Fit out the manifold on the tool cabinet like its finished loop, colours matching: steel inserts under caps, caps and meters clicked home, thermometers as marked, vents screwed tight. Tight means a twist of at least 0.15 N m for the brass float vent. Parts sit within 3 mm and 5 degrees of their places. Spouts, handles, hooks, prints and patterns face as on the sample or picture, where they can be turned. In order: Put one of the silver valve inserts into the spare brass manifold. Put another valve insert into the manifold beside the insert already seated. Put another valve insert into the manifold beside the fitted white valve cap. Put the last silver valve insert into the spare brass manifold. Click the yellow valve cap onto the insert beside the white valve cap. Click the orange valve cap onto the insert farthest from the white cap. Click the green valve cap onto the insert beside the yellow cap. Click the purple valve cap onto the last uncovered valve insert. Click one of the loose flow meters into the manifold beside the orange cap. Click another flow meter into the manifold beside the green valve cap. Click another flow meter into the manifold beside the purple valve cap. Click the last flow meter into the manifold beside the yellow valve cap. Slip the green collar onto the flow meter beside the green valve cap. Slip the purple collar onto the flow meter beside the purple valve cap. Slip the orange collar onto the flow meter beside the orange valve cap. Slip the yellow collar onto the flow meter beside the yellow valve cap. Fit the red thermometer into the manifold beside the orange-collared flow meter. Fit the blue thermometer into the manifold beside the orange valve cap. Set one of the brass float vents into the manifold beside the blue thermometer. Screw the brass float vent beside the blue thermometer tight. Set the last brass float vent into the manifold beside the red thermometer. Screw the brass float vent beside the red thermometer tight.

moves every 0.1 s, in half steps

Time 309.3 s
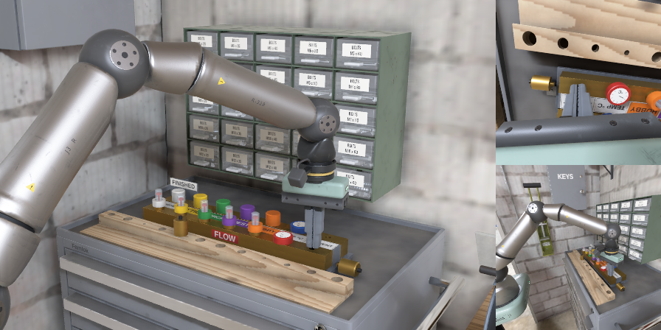C516 R529614511500600500408500538001e451526476

hold
hold
hold
hold
hold
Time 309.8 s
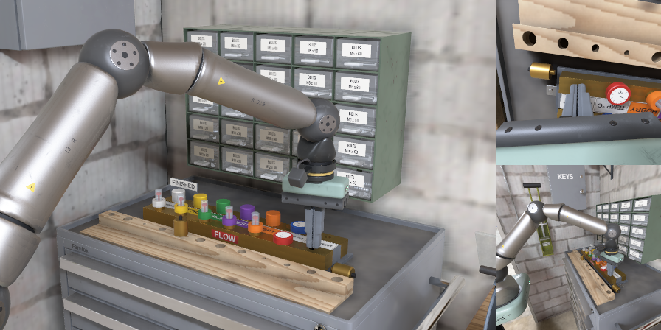C516 R529614511500600500408500538001e451526476

hold
hold
hold
hold
hold
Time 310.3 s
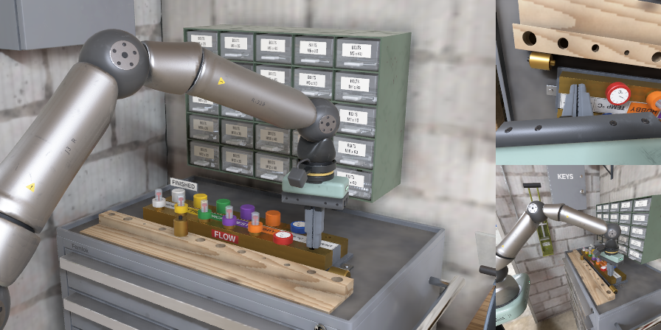C516 R529614511500600500408500538001e451526476

hold
hold
hold
hold
hold
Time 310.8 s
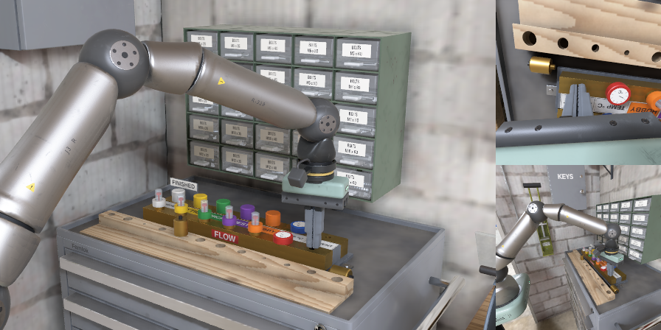C516 R529614511500600500408500538001e451526476

hold
hold
hold
hold
hold
